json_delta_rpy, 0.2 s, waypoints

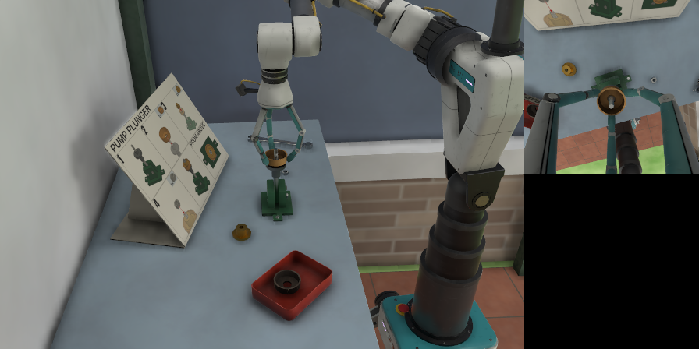R 475 -93 970, 0 0 -100, -79 -61 0, 51, tips 0 -32 199, 27 16 199, -28 16 199. Camera 613 975 1625, -8 -83 -55, -99 11 -3

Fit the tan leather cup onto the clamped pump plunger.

{"arm": {"position": {"x": 0.0, "y": 0.5, "z": -6.3}, "rotation": {"roll": 0.0, "pitch": -0.1, "yaw": 0.0}, "grip": 0.21, "thumb": {"thumb_x": 0.0, "thumb_y": 7.7, "thumb_z": -1.5}, "index": {"index_x": -11.3, "index_y": -6.3, "index_z": -2.3}, "middle": {"middle_x": 11.9, "middle_y": -6.3, "middle_z": -3.0}}}
